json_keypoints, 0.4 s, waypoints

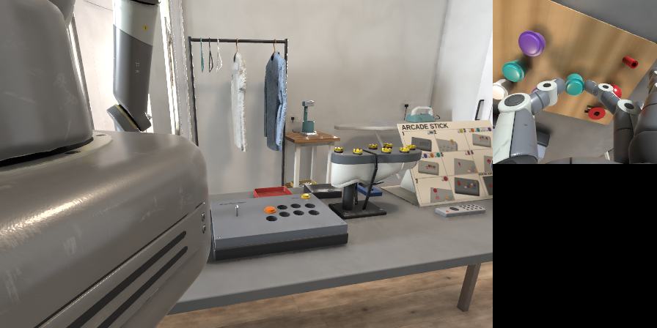R 482 329 48, 0 0 -100, 42 91 0, 27, tips 0 -27 175, 30 114 166, 0 24 178, -30 113 167. Base. Camera 10 -178 377, 89 37 -27, 38 -93 -2
{"arm": {"points": [481.8, 328.6, 167.5, 471.7, 307.5, 47.4, 491.7, 350.6, 47.6], "thumb": [0.0, -27.1, 175.2], "index": [30.3, 113.5, 166.0], "middle": [0.0, 23.7, 177.5], "ring": [-30.3, 112.6, 166.8]}, "base": [0.0, 0.0, 0.000]}

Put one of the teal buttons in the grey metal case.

{"arm": {"points": [481.4, 328.5, 200.4, 474.2, 314.0, 80.3, 488.2, 343.9, 80.4], "thumb": [0.0, -17.0, 172.1], "index": [30.3, 100.5, 174.3], "middle": [0.0, 6.6, 171.5], "ring": [-30.3, 99.8, 174.5]}}
